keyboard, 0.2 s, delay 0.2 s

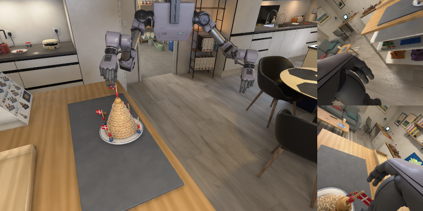R -228 403 879, -2 100 -6, -7 -6 -100, 60, tips 15 9 125, 24 84 126, 5 84 125, -11 40 66, -27 38 59. L 549 548 1100, 0 100 0, 31 0 95, 42, tips 15 -19 124, 23 -76 125, 5 -75 125, -11 -40 66, -27 -38 59. Base. Camera 1583, 0 53 85, 100 -1 0

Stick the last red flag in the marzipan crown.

R> a42 r8 w9 i1 q1 x1 L> x1
